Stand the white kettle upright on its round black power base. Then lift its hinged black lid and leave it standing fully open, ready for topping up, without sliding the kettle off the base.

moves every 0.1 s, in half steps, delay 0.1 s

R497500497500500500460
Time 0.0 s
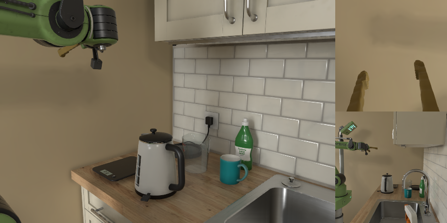C511 R427493469452514587419531450096e356475308

R500502497500500497460
R503506495499500493460
R511516494499502486460
R516528492497502477466
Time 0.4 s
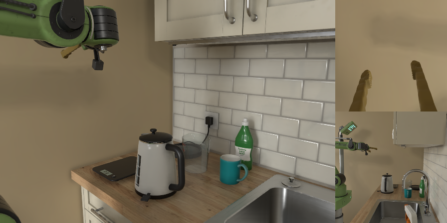C511 R428495468454517587420535451074e355475309

R525542490495502468500
R534552488491500461500
R541560484490500454500
R550568482490498446500
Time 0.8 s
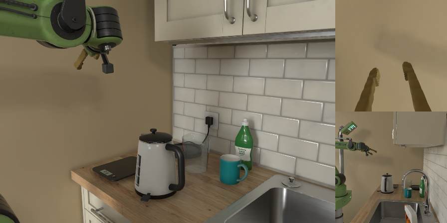C511 R437508466462536586435556448049e354474311

R553570480487496443500
R556568477487496443500
R555566475485494445500
R554564474484492443500
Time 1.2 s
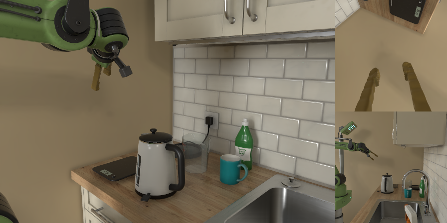C511 R449523461477555580465572440049e354473314

R556562474483490444500
R557560471481488446500
R557558471482486447500
R557556471481486448500
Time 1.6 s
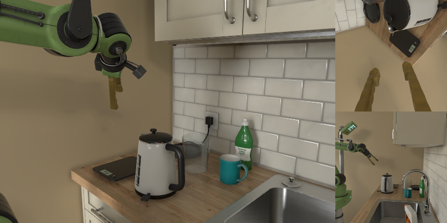C511 R461535457492568573496572431049e355472315

R557554471480484447500
R558550470478484448500
R558548470476482449500
R557546469475482451500
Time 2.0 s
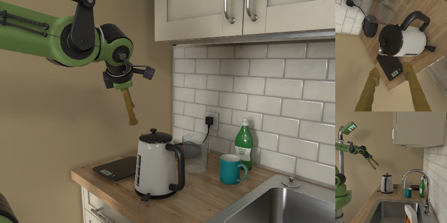C511 R475548451514578561534554423049e357471316

R557546469473480452500
R557542469472480453500
R554538471472480456500
R548532473475482461500
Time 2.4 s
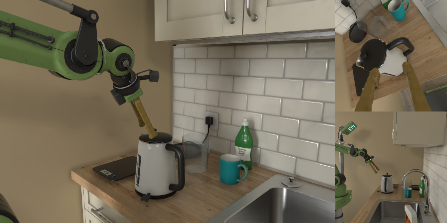C511 R487557445532581549559523423049e361469318

R539526475478484467500
R533520480480488473500
R524514485486492480500
R514508489490494488500
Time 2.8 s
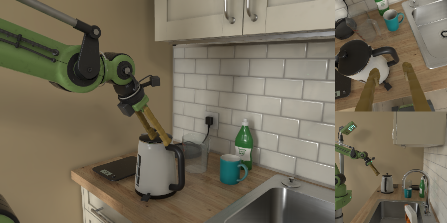C511 R494561442542580543568504427049e364467320

R506502492495496494500
hold
R497498497
hold
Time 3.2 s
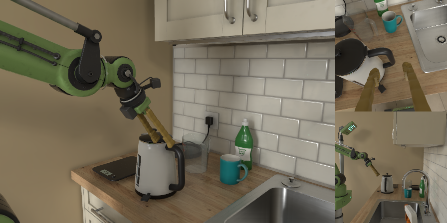C511 R495562441543580542569500428049e364467320

hold
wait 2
R496494495
hold
hold
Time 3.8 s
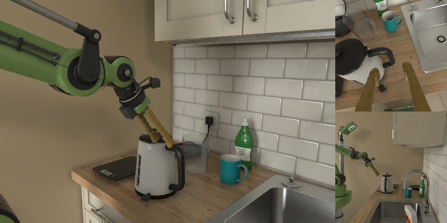C511 R494562441543580542569500428049e364467320

hold
R501504502
R506514508
R516528516
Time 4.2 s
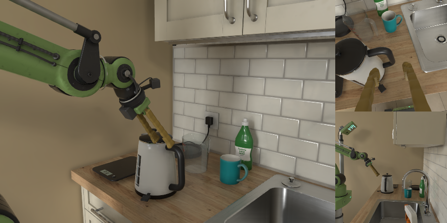C511 R495564442543580542569500428049e366466321

R522540521
R529552525
R534560532
R535564533
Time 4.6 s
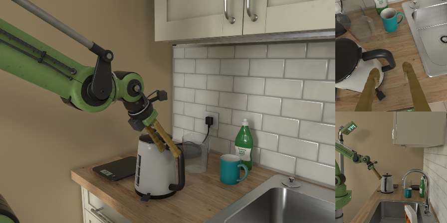C511 R502577448544580542569500428049e379459333

R534566534
R534564534
R535562533
R533558530
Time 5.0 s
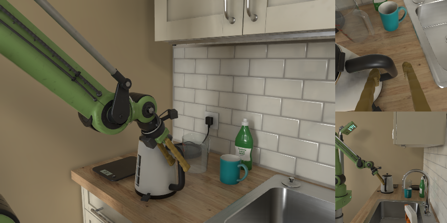C511 R509589455544580542569500428049e398454351

R527552527
R522542521
R516530516498500501460
R509516508498500501460
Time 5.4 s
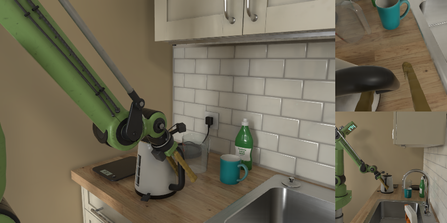C511 R515600461543580542569500428048e412454363

R504508505500500500460
R501500502500500500460
R500498500500500500463
hold
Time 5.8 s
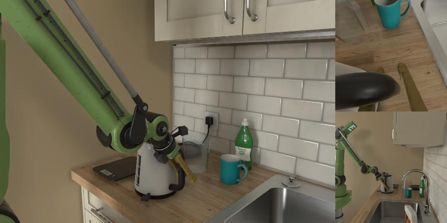C511 R515601461543580542569500428020e414454365

R497496497
hold
hold
hold
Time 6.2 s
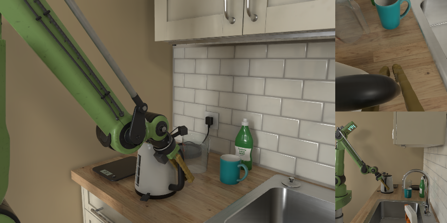C511 R515600461544580541569499428003e414454365

hold
R497490500
R496480501
R494462502
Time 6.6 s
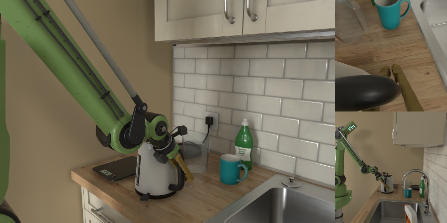C511 R515599461546579540569496428003e413454365

R491446505
R486432511
R483414517506500508500
R480404532
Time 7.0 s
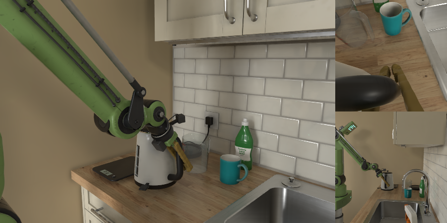C511 R514587464546580539569496428003e404454356

R477400545507498505500
R478406562507496505500
R477412573
R481420583506494508500
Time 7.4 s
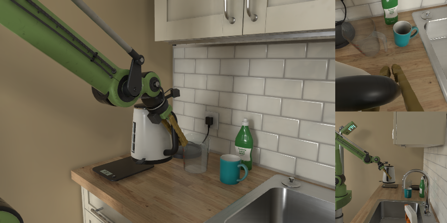C511 R510569476546579540570495429003e399454350

R484430591506494508500
R489442597506494508500
R496454602506492508500
R504464606506492508500
